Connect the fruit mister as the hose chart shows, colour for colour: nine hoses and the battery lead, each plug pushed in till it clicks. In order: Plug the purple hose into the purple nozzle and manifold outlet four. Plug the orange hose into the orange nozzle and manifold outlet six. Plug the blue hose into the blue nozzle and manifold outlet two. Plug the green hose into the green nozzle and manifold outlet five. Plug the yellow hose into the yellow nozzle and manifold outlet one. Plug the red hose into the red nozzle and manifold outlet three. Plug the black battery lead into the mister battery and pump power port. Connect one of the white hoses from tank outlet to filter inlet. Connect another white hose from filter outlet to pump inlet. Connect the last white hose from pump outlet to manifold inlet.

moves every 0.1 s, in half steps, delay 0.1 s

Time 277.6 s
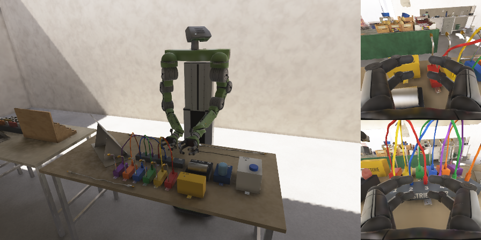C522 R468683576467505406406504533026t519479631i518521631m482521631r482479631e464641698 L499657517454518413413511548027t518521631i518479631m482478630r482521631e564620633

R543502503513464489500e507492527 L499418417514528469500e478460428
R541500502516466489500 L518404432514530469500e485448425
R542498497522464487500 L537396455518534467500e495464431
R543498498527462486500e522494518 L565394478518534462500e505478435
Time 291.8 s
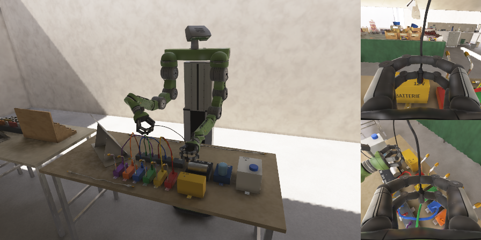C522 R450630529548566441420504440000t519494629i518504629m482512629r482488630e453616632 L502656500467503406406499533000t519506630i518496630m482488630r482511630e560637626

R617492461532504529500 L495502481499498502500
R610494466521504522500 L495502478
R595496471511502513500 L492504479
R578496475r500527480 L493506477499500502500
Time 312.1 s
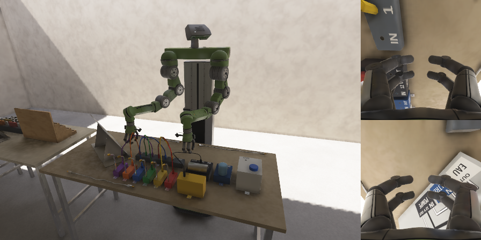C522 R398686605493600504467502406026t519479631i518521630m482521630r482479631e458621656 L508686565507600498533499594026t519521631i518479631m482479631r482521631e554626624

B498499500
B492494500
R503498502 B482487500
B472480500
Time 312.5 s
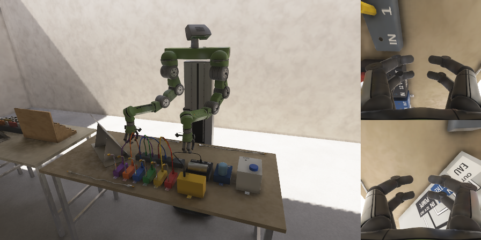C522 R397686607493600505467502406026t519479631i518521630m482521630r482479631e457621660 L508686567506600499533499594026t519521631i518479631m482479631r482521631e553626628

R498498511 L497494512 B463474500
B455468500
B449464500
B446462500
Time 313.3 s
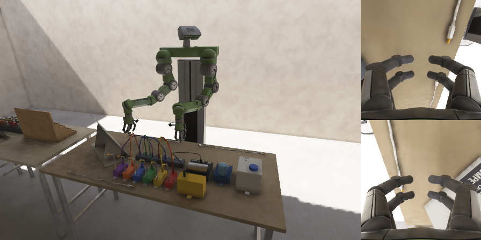C522 R383686652494600504467501406026t519479631i518521630m482521630r482479631e444621700 L493686612507600498533499594026t519521631i518479631m482479631r482521631e540626669

B460472500
B469478501
B478485500
B489492500
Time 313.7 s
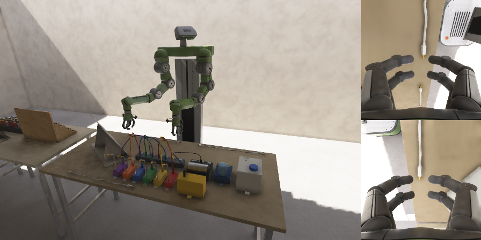C522 R377686672494600503467501406026t519479631i518521630m482521630r482479631e437621722 L487685632507600498533500594026t519521631i518479631m482479631r482521631e533626691

hold
hold
hold
hold
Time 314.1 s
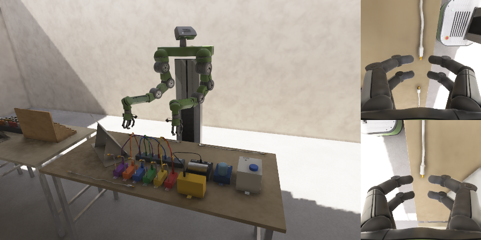C522 R377686671493600504467502406026t519479631i518521630m482521630r482479631e436621723 L487686632507600499533499594026t519521631i518479631m482479631r482521631e532626692

hold
hold
hold
hold
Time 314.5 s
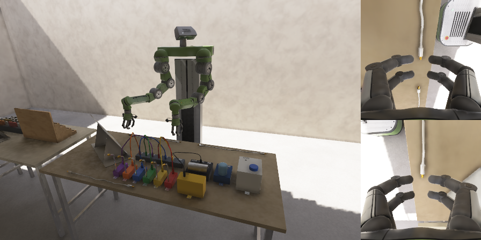C522 R376686672494600504467501406026t519479631i518521630m482521630r482479631e436621723 L487686633507600498533500594026t519521631i518479631m482479631r482521631e533626692

hold
R510514495500502500500 L496516502
R519532493498504499500 L489534507
R525550490497506501500 L482552510499502502500
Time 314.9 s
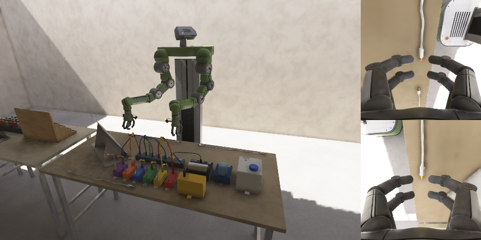C522 R378689671494600504465501406026t519479631i518521630m482521630r482479631e437622723 L486689633507600499533499594026t519521631i518479631m482479631r482521631e532627692

R526558488497508501500 L480558509
R524558487497506501500 L486560508
R518552490t500504500i500497500m500497500r500503500 L490552505t500496500i500503500m500503500r500497500
R510540495t500506500i500495500m500495500r500505500 L493540503t500493500i500505500m500506500r500495500
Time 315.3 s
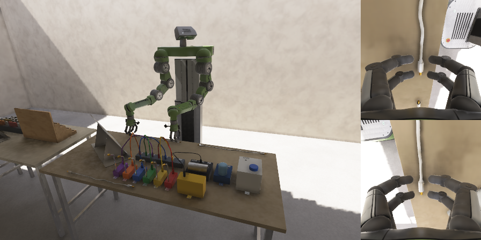C522 R383701668494600503462500408025t519480631i518521630m482521630r482479631e438625723 L482701634506600498534499594025t519520631i518480631m482480631r482521631e530630691

R505528499r500505500 L498528503t500494500i500505500r500495500
R503514502t500503500i500495500m500495500r500505500 L501512503i500505500m500506500r500495500
R503504502t500502500i500495500m500495500r500505500 Lt500498500i500505500m500506500r500495500
R503502502500502500500t500502500m500495500r500505500 Lt500498500i500505500m500506500r500495500
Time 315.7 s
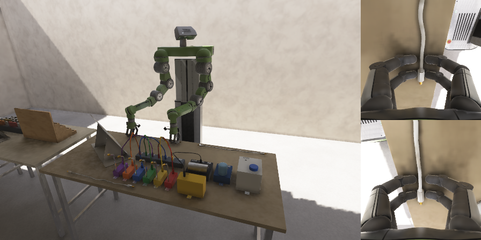C522 R383705668494600502462500408013t519485630i518515630m482515630r482485631e438627722 L481705634506600498534500594013t519514631i518486631m482486631r482515631e530631691

Rt500502500i500496500m500495500r500505500 Lt500497500i500505500m500501500r500499500
Rt500503501i500496501m500501500r500500499 Lt500496500i500505500m500500499r500500499
Rt500503501i500496501 Lt500496500i500505500
Rt500503500i500496500 Lt500496500i500505500
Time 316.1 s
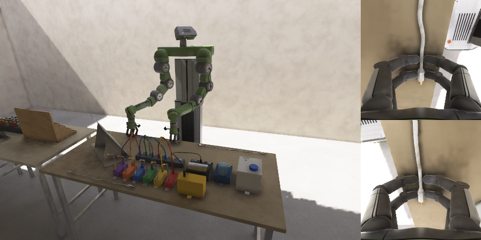C522 R383705668494600503461500408005t519489630i518510630m482515631r482486631e438627722 L481705634506600498534500594004t519511631i518491631m482486631r482515631e530631691

Rt500503501i500495501 L502500501t500496499i500506499
Rt500504500i500495500 Lt500495499i500506499
Ri500495500 Lt500496496i500507495m500508496r500493496
Rt500503498i500494497m500494497r500505498 Lt500489491i500518487m500519488r500482489
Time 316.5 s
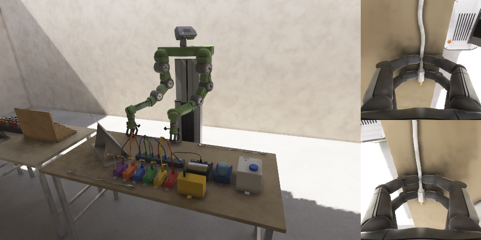C522 R383705668494600502461500408002t519490631i518509631m482515631r482486630e438626722 L482705634506600498534500594001t519510632i518492632m482487631r482514630e530631691

Rt500510493i500484489m500483490r500516491 Lt500482485i500526477m500527480r500473481
Rt500516488i500475480m500474482r500525483 Lt500481485i500528476m500527479r500473480
R502500504t500518486i500473477m500473480r500526480 Li500527478
Rm500474481r500526481
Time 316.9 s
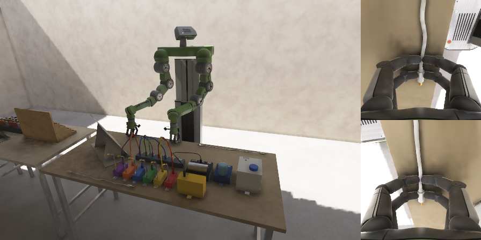C522 R383705668494600503461500408000t519492629i518507629m482512629r482488629e438627722 L482705634506600498534500594000t519509630i518493630m482489630r482513629e530631691

R501498503i500473479
hold
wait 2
R505480499 L499482502
R512460496 L497464501
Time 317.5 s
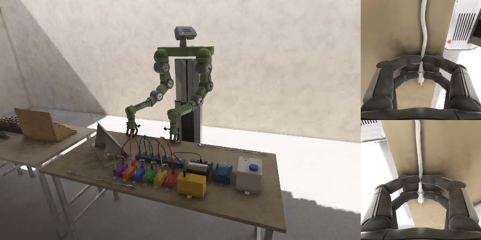C522 R383705668494600503461500408000t519492629i518507629m482512629r482488629e438627722 L482705634506600498534500594000t519509630i518493630m482489630r482513629e530631691

R525444490 L502444497
R539436482501498503500 L513436489499500497500
R556432469504498509500 L532432475498500492500
R572434455508496514500 L551432463495500485500
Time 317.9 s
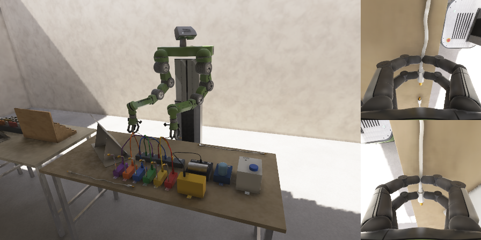C522 R391692664491600503462499408000t519492629i518507629m482512629r482488629e442622724 L484692632508600497534500594000t519509630i518493630m482489630r482513629e530627691

R584436446507496519500 L564434452494500480500
R589438442509494520500 L572438448493498477500
R587446445509496520500 L569444448492498479500
R581450448507496519500 L566450453492500479500
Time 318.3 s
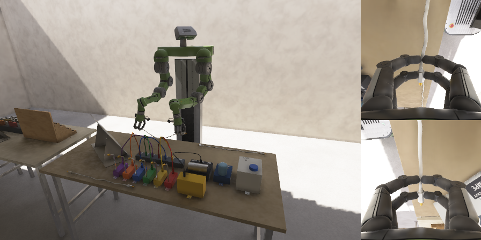C522 R408679652476597509465500406000t519492629i518507629m482512629r482488629e447618721 L498679621522597492533500594000t519509630i518494630m482489630r482513629e531623687

R569460456505496515500 L558460458494500482500
R561470462504496509500 L550470465495500485500
R545490471503498507500e505490480 L537488473496500488500e498506487
R533504480501498505500e504494486 L528502482e499512490
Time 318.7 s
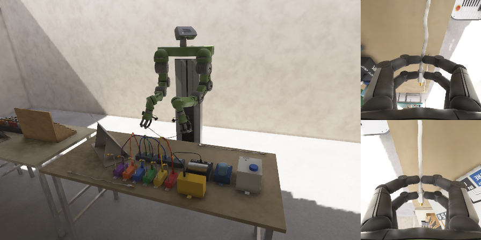C522 R420673644467594511467499405000t519492629i518507629m482512629r482488629e450614714 L509673613532594489533500594000t519509630i518494630m482489630r482513629e531622684

R518506490 L514506492498500496500
hold
hold
hold
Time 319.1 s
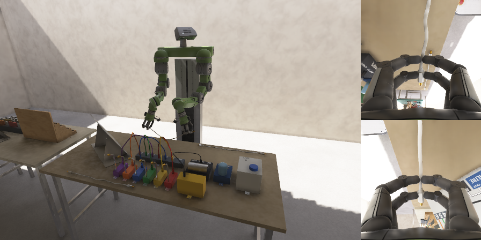C522 R422674643466593511468499405000t519492629i518507629m482512629r482488629e450614713 L510674612533593488533500594000t519509630i518494630m482489630r482513629e531623684

Re499508495
hold
hold
L501498503
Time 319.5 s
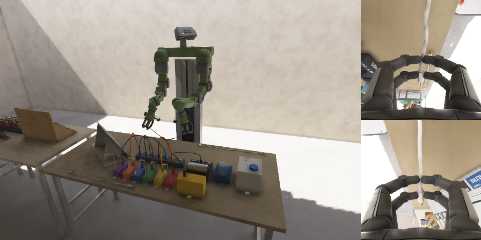C522 R422674643466593511468499405000t519492629i518507629m482512629r482488629e450615713 L510674612533593488533500594000t519509630i518494630m482489630r482513629e531623684

hold
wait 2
B500502500
B502506500
B504513500
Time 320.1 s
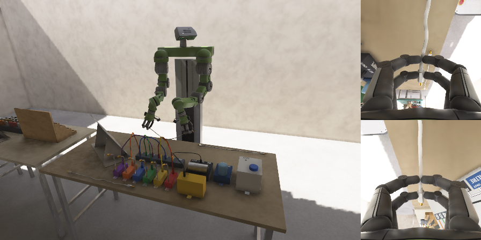C522 R423674643466593511468499405000t519492629i518507629m482512629r482488629e451615713 L511674612534593488533500594000t519509630i518494630m482489630r482513629e532623684

B506521500
R507498497502500501500 B508528500
B510535500
B512541501
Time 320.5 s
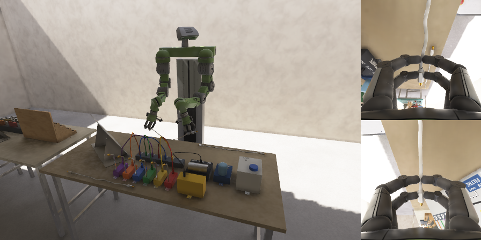C522 R429674638466593511468500405000t519492629i518507629m482512629r482488629e457615708 L517674608534593488533500594000t519509630i518494630m482489630r482513629e538623680

B514547501
B515552501
B516556500
B518560500
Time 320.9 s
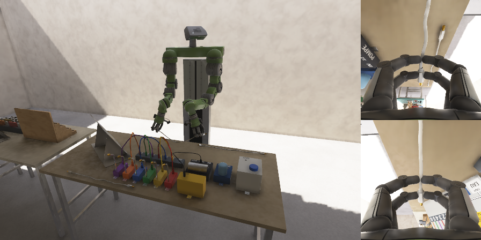C522 R448674625466593511468500405000t519492629i518507629m482512629r482488629e479615694 L536674595534593488533500594000t519509630i518494630m482489630r482513629e560623665

R503498502 B519564500
B519567501
B520568501
B520568501
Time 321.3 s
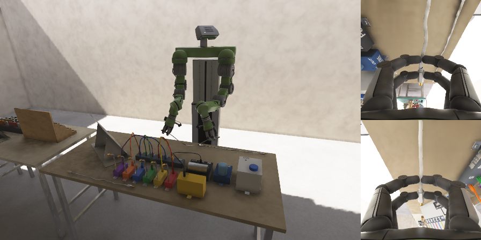C522 R472674610466593511468500405000t519492629i518507629m482512629r482488629e503615678 L560674579534593488533500594000t519509630i518494630m482489630r482513629e583623649

B520568500
B520568500
B520567500
B519565501
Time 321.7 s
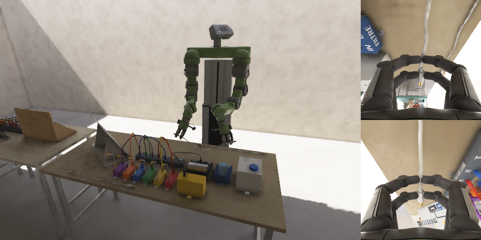C522 R496674593466593511468500405000t519492629i518507629m482512629r482488629e527615661 L585674563533593488533501594000t519509630i518494630m482489630r482513629e608623633

B518561501
B517558501
B515553500
B514548500
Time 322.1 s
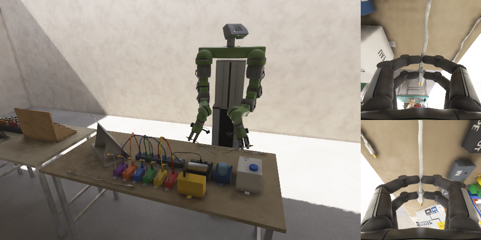C522 R519674578466593511469500405000t519492629i518507629m482512629r482488629e548615647 L607674548533594488533500595000t519509630i518494630m482489630r482513629e629623619

B512542500
B510536501
B508529501
B507522500
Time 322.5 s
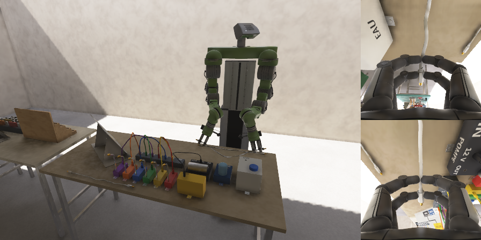C522 R534674569465593511469500405000t519492629i518507629m482512629r482488629e562615638 L622674539533594488532500595000t519509630i518494630m482489630r482513629e643623611

B505515500
B502508500
hold
hold
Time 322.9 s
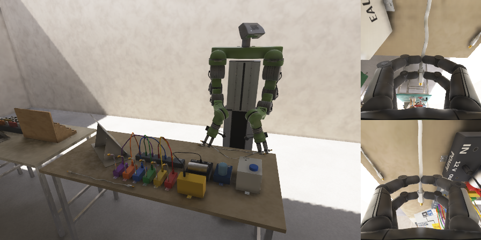C522 R539674565466593511469500405000t519492629i518507629m482512629r482488629e566615636 L627674535533594488532500595000t519509630i518494630m482489630r482513629e646623608

hold
hold
hold
hold
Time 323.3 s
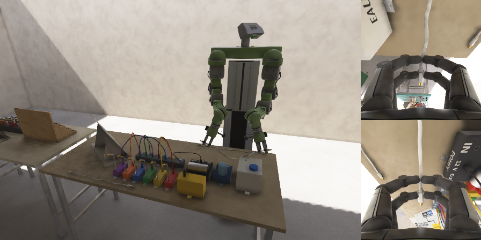C522 R538674566466593511469500405000t519492629i518507629m482512629r482488629e566615636 L626674536534593488532501595000t519509630i518494630m482489630r482513629e646623608

hold
hold
hold
R506490487486510501500 L495492492499496509500
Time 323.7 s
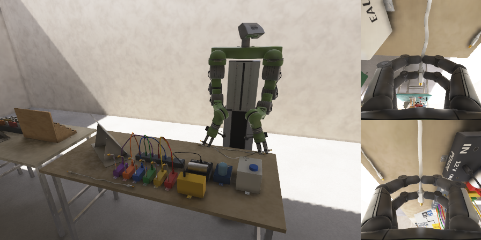C522 R538674566466593511469500405000t519492629i518507629m482512629r482488629e566615636 L626674536534593488532500595000t519509630i518494630m482489630r482513629e646623608

R512480470471522501500 L492488479499490521500
R510474461458532503500e503512514 L495484466497484528500e503492488
R504472463452538501500 L499484460495480535500
R501474468449538499500 L504484458493478538500
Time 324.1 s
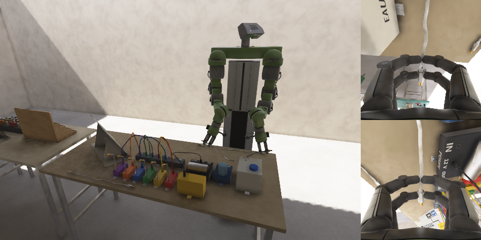C522 R540671560466594499456483412000t519492629i518507629m482512629r482488629e566615638 L625672532523597489526505596000t519509630i518494630m482489630r482513629e647622606

R498472468445536497500 L507482458490476539500
R498476473445532494500 L505484461487476537500
R498476473443530493500 L502484462484478537500t500482487
R499476474442526491500r500527481 L500486465484480537500
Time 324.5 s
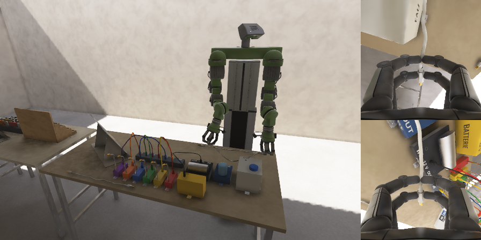C522 R539665551464589470433454442000t519492629i518507629m482512629r482488629e567619648 L625669521496599483504517599000t519509630i518494630m482489630r482513629e653622604

R499476474441524490500 L500488465482480538500
R498476476440522487500 L497488466480478537500
R498478476438518486500 L496488467478478536500
R502476473439514484500 L493488470476480535500
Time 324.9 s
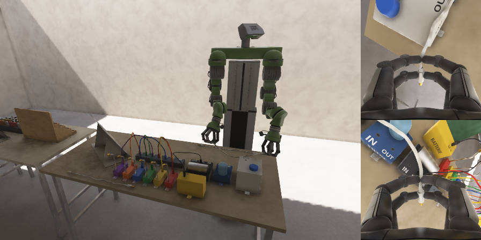C522 R539660545464576446422444473000t519492629i518507629m482512629r482488629e567623656 L624667514476593471486526595000t519509629i518494630m482489630r482513629e656625606

R503476472439512481500 L490490470475482534500
R508474467437508480500 L482490472475482534500
R512474465438502479500 L473490474474482536500
R518472459439496477500 L465486476472484534500
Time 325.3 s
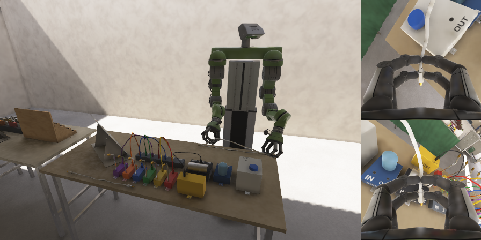C522 R540654537467548418412452507000t519493629i518507630m482512629r482488629e568629666 L621664506459576450463536585000t519508629i518493630m482489630r482512629e659631613

R522470457440492475500 L458484481472486534500
R526466453442488472500 L451482484471488536500i500527477
R528462454447482472500 L446482486473488537500
R523460470461484476500e497504482 L449482488475490534500e499512513
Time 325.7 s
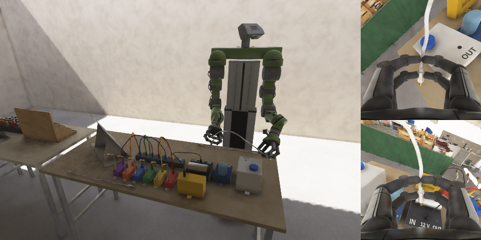C522 R546646527479516403404476516000t519493629i518507630m482512629r482488629e568634664 L611660501448553432445540573000t519508629i518493630m482489630r482512629e659635619

R515462490476488478500m500474481 L453482488477490530500
R511480513488488481500 L456480492480488530500
R503516542498490480500 L453476492479486534500
R493552554501492482500 L456474499479486534500
